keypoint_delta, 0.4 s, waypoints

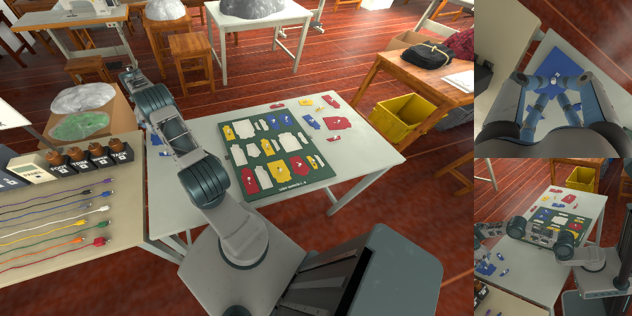R -410 662 666, 0 100 0, 99 0 14, 31, tips 0 -25 157, 24 0 157, 0 25 157, -24 0 157. Base. Head -48 54. Camera 722, 0 81 59, 100 0 0

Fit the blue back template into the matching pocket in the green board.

R500515501505500500496500500t500502500i498500500m500497500r502500500 B500500500
